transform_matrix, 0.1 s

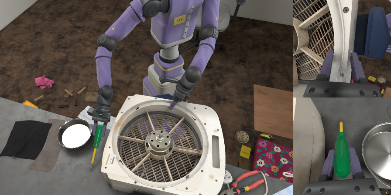R 329 -546 793, 62 -49 -61, -62 -78 0, 27. L 358 -203 829, -3 -44 -90, -70 65 -30, 33. Camera 843 -578 1636, -55 28 -78, 45 89 0
right matrix: 0.479 -0.622 0.619 0.329 -0.380 -0.783 -0.493 -0.546 0.791 0.001 -0.611 0.793; gripper: 0.027
left matrix: -0.714 -0.700 -0.029 0.358 -0.619 0.650 -0.441 -0.203 0.328 -0.297 -0.897 0.829; gripper: 0.033

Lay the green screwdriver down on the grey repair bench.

right matrix: 0.449 -0.629 0.635 0.317 -0.362 -0.777 -0.514 -0.542 0.817 0.000 -0.577 0.766; gripper: 0.000
left matrix: -0.714 -0.699 -0.020 0.359 -0.619 0.646 -0.447 -0.204 0.325 -0.307 -0.894 0.828; gripper: 0.001
